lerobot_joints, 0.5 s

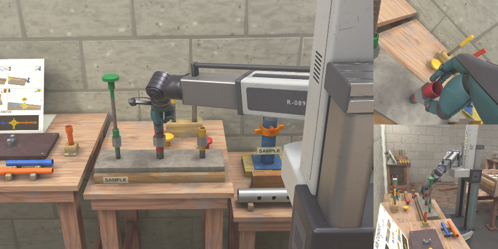R joints -58 83 154 -33 -65 64, 495 551 916, -1 -1 -100, 100 5 -1, 34, tips 14 23 121, 25 71 123, 7 72 123, -8 30 73, -17 31 63. Torso joints 695. Base. Camera -830 449 1566, 90 1 -43, 0 -100 -2
{"j1.pos": -57.7, "j2.pos": 83.0, "j3.pos": 154.4, "j4.pos": -33.1, "j5.pos": -64.7, "j6.pos": 64.4, "grip.pos": 36, "thumb_x.pos": 14.3, "thumb_y.pos": 22.5, "thumb_z.pos": 121.5, "index_x.pos": 24.8, "index_y.pos": 70.9, "index_z.pos": 123.0, "middle_x.pos": 6.7, "middle_y.pos": 71.9, "middle_z.pos": 122.6, "ring_x.pos": -8.1, "ring_y.pos": 29.8, "ring_z.pos": 73.5, "little_x.pos": -17.0, "little_y.pos": 31.5, "little_z.pos": 62.9, "t1.pos": 694.8, "forward.pos": 0.0, "left.pos": 0.0, "turn_left.pos": 0.0}

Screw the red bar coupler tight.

{"j1.pos": -47.3, "j2.pos": 82.7, "j3.pos": 129.9, "j4.pos": 13.5, "j5.pos": -48.1, "j6.pos": -22.9, "grip.pos": 37, "thumb_x.pos": 14.8, "thumb_y.pos": 22.2, "thumb_z.pos": 121.5, "index_x.pos": 24.7, "index_y.pos": 71.5, "index_z.pos": 123.0, "middle_x.pos": 6.7, "middle_y.pos": 72.8, "middle_z.pos": 122.4, "ring_x.pos": -9.1, "ring_y.pos": 30.9, "ring_z.pos": 76.9, "little_x.pos": -17.9, "little_y.pos": 32.4, "little_z.pos": 70.1, "t1.pos": 694.8, "forward.pos": 0.0, "left.pos": -0.1, "turn_left.pos": 0.0}
